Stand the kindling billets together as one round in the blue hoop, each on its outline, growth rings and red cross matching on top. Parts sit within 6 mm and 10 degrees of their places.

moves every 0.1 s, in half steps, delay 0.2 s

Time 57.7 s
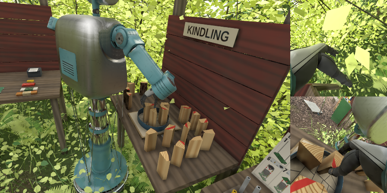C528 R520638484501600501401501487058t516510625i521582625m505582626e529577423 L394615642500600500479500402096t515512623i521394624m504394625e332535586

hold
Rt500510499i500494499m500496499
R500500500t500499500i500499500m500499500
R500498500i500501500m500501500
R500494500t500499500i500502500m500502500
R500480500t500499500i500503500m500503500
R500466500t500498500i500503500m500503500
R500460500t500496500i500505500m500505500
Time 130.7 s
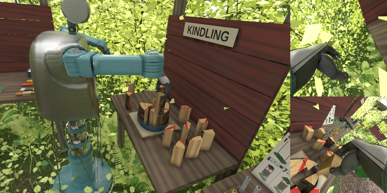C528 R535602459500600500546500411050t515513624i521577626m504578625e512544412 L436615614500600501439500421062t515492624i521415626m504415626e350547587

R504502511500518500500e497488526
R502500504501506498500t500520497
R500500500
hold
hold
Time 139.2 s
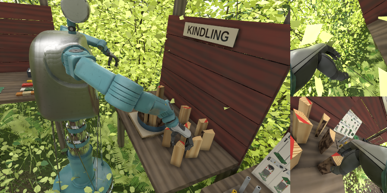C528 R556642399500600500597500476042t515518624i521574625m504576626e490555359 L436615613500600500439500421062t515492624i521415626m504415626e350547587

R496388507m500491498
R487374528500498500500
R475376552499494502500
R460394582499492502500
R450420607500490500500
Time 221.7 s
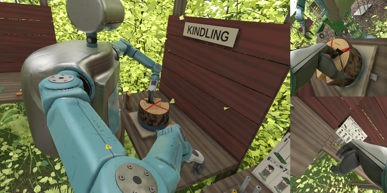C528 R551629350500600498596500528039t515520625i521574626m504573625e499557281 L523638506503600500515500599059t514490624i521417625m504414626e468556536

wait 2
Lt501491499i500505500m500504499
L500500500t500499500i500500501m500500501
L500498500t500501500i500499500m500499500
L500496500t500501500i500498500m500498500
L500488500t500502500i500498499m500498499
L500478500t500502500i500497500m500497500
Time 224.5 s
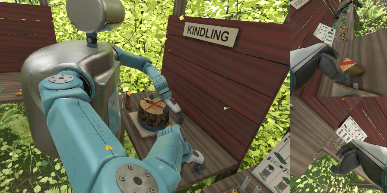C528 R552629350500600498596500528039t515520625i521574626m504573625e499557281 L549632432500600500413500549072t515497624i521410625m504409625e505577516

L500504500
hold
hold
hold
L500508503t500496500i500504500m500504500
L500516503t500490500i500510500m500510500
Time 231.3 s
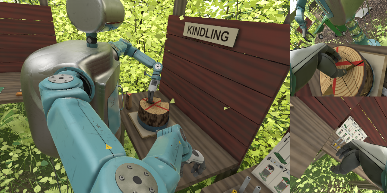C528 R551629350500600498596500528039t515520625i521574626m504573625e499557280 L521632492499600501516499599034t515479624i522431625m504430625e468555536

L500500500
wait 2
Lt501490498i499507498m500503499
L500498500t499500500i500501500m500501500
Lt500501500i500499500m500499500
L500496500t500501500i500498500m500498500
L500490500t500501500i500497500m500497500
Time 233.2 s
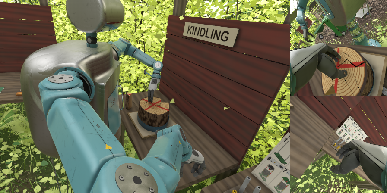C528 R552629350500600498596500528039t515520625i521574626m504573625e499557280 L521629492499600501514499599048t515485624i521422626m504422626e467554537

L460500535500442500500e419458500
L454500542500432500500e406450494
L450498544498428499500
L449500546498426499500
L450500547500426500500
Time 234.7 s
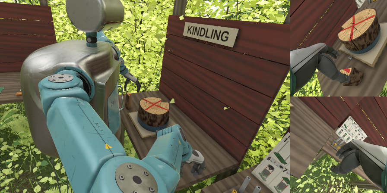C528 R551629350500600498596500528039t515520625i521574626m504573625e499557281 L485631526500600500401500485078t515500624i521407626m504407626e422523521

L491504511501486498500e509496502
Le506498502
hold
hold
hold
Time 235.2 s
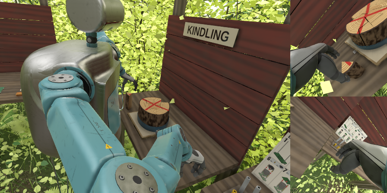C528 R551629350500600498596500528039t515520625i521574626m504573625e499557281 L482633529500600500404500472078t515500624i521407626m504407626e423522521

L500508500499500502500t500494500i500505500m500505500
L500516500t500488500i500510500m500511500
L500526500t500488500i500511500m500512500
L500530500t500488500i500511500m500512500
L498526499t500489500i500511500m500512500
L500518500t500490500i500512500m500513500
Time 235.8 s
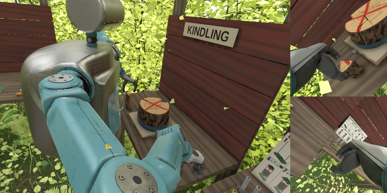C528 R551629350500600498596500528039t515520625i521574626m504573625e499557281 L482636529500600500404500472060t515491624i521416626m504416626e424525523

L500510500t500491500i500513500m500513500
Lt500500499i500502499m500500499
Lt501491498i500504498m500499498
Lt502483497i499508498m501500498
Lt502482497i499510498m501503499
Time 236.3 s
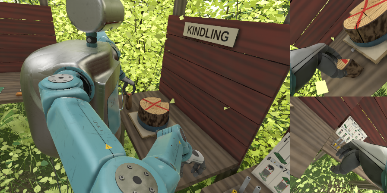C528 R551629350500600498596500528039t515520625i521574626m504573625e499557281 L482640529500600500404500472040t515483625i521428626m504430626e426528525

Lt501483497i499513498m501507499
L503496500500502500500t501483497i499515497
L509478495500512500500
L521450491500526500500i499514497
L538412482500546500500
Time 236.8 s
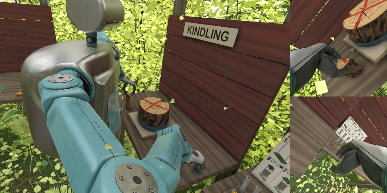C528 R551629350500600498596500528039t515520625i521574626m504573625e499557281 L482639529500600500404500473038t515481624i522427625m504429625e425527524

L552380476500566500500e446476452
L559366473500576500500e447500464
L560370472498580499500e474522491
L563400472498582499500e514536527
L566434471498584499500e549544554
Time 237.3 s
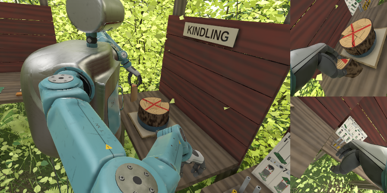C528 R551629350500600498596500528039t515520625i521574626m504573625e499557281 L493616524499600500402499518038t515481624i522427625m504429625e417522516

L567468473498582499500
L566490471498582499500
L564500470500582500500
L564500470500582500500
L564500470500580500500
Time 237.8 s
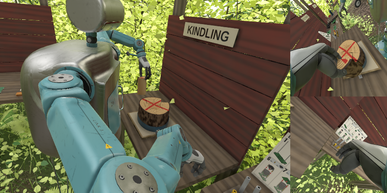C528 R551629350500600498596500528039t515520625i521574626m504573625e499557281 L511600516500600500448500585038t515481624i522427625m504429625e436536532

L564500470500580500500t502481496
L564500470500580500500
L564500470502582501500
L564500470502582501500
L561500470502578501500
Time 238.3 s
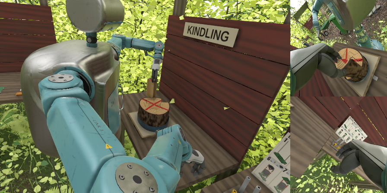C528 R551629350500600497596500528039t515520625i521574626m504573625e499557281 L528600508501600500520500598038t515481624i522427625m504429625e471553536

L552500476500568500500
L542502478500556500500e580506463
L537502481502548501500e565472469
L530500486503540500500e550462474
L523500491501532498500e535466480
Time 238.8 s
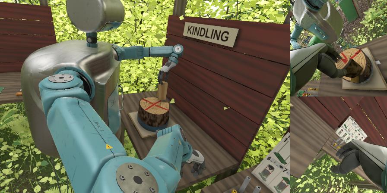C528 R551629350500600497596500528039t515520625i521574626m504573625e499557281 L542601501500600499574501567038t515481624i522427625m504429625e497559526

L512500495500518500500e522480487
Le509492495
L500500500
hold
hold
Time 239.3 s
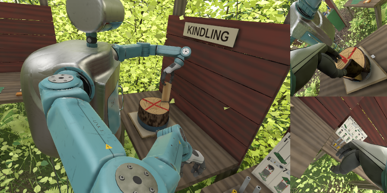C528 R551629350500600498596500528039t515520625i521574626m504573625e499557281 L546601499499600500585500552038t515481624i522427625m504429625e502554523

hold
hold
L502502501501498498500
L503502503501496498500
L505502504501496498500
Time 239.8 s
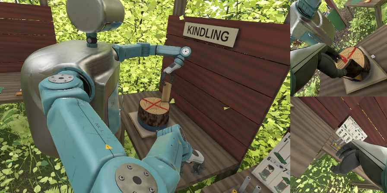C528 R551629350500600498596500528039t515520625i521574626m504573625e499557280 L546601499500600500585500552038t515481624i522427625m504429625e502554523

L505504504501496498500
L503514503
L499524502
L500536500
L500546500
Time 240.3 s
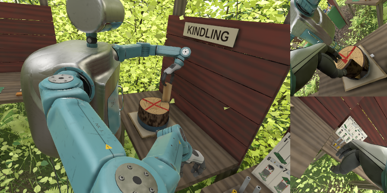C528 R551629350500600498596500528039t515520625i521574626m504573625e499557280 L547603500501600501584499555038t515481624i522427625m504429625e502555523

L498554499
L497556497
L497556497
L497556497
L498556499
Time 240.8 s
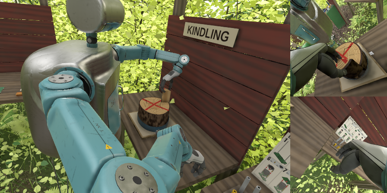C528 R551629350500600498596500528039t515520625i521574626m504573625e499557280 L547617500501600501584499555038t515481624i522427625m504429625e502560523

L498554499
L501546498e509510492
L501534498
L500522500
L500514500
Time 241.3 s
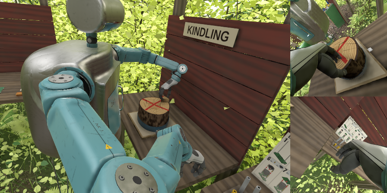C528 R551629350500600498596500528039t515520625i521574626m504573625e499557280 L547630500501600501584499555038t515481624i522427625m504429625e504564521

L500506500
L500502500
hold
hold
Lt501490499i499507499m500503500
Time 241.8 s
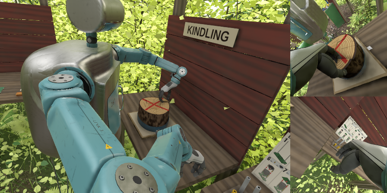C528 R551629350500600498596500528039t515520625i521574626m504573625e499557281 L547633500501600501584499555038t515481624i522427625m504429625e504565521

L500498500t499500500i500501500m500501500
L500496500t500501500i500499500m500499500
L500496500t500501500i500498500m500498500
L500492500t500501500i500498500m500497500
L500486500t500502500i500497500m500497500
L500482500t500503500i500496500m500493500
L500484500i499496500
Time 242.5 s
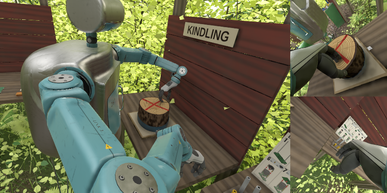C528 R551629350500600498596500528039t515520625i521574626m504573625e499557281 L547631500501600501584498555043t515484625i522424626m504426626e503564521

L500490500t500501500i499498500
hold
hold
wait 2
Rt500495500i500505500m500506500 L493484505500488500500t500505500i500495500m500496500
Rt500489500i500511500m500511500 L485464511500474500500t500510500i500489500m500490500
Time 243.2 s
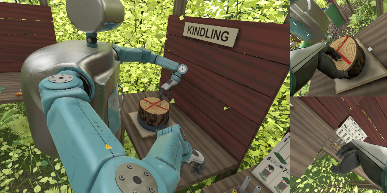C528 R551629350500600498596500528039t515520625i521574626m504573625e499557281 L547629500501600501584498555050t515486625i521421626m504420626e503563522

Rt500484500i500515500m500516500 L472442524500454500500t500515500i500485500m500485500
Rt500482500i500517500m500517500 L460432532499436502500t500518500i500483500m500482500
Rt500482500i500518500m500518500 L454450537499426502500t500518498i500483498m500482499
Rt500482498i500514499m500518500 L452476538500422500500
Ri500510498 L452492538500420500500
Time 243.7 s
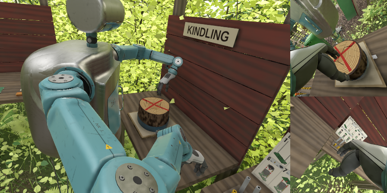C528 R552629350500600498596500528068t515505625i521589626m504589625e499557280 L541618504500600502562498578080t515500625i521406626m504406626e491559529

Ri500505498 L451498537499420502500
L451500537497420500500
L452500538498420499500e384474505
L451500540500420500500
L452500538500420500500
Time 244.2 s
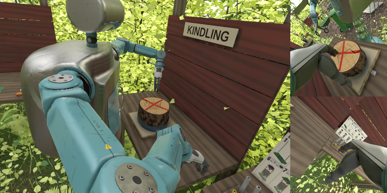C528 R551629350500600498596500528096t515488623i521601626m504606625e499557280 L527615515499600501486499599096t515512623i521394624m504394625e456550537

L449500539500420500500
L451500537498420499500
L452500538500420500500
L452500538500422500500
L452500538500422500500
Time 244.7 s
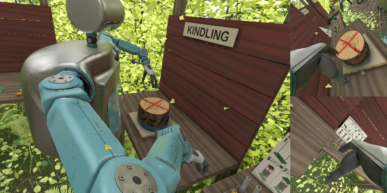C528 R551629350500600498596500528096t515488623i521601626m504606625e499557280 L514615525499600500422499563096t515512623i521394624m504394625e430541531

L452500538501422498500
L459498533501432498500
L467498527500442500500
L471500525500448500500
L474500522500454500500
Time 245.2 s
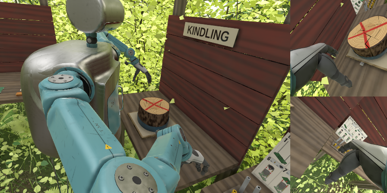C528 R551629350500600498596500528096t515488623i521601626m504606625e499557280 L502615535499600500400499501096t515512623i521394624m504394625e423523521

L477500518500462500500e608404483
L480500515500466500500
L480502515498466499500
L476502519501460498500
L467500527500446500500
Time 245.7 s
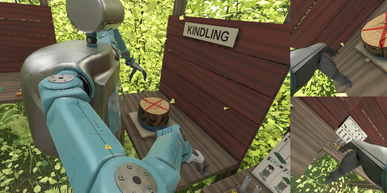C528 R552629350500600498596500528096t515488623i521601626m504606625e499557281 L496615540499600500407499463096t515512623i521394624m504394625e445503517

L462500530502438501500
L469500524502450501500
L479500516502470501500
L491500508500486500500
hold
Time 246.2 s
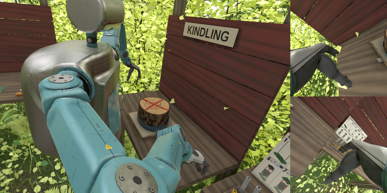C528 R552629350500600498596500528096t515488623i521601626m504606625e499557281 L488615546500600500432500427096t515512623i521394624m504394625e460498514

hold
hold
hold
hold
hold
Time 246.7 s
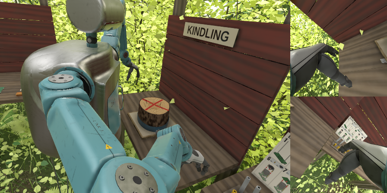C528 R551629350500600498596500528096t515488623i521601626m504606625e499557281 L487615547500600500435500424096t515512623i521394624m504394625e461498514

hold
hold
hold
hold
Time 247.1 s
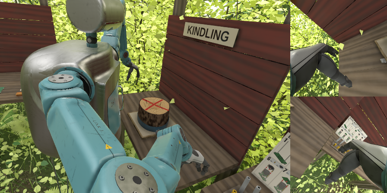C528 R551629350500600498596500528096t515488623i521601626m504606625e499557281 L487615547499600500435499424096t515512623i521394624m504394625e461498514

hold
hold
hold
hold
hold
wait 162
done
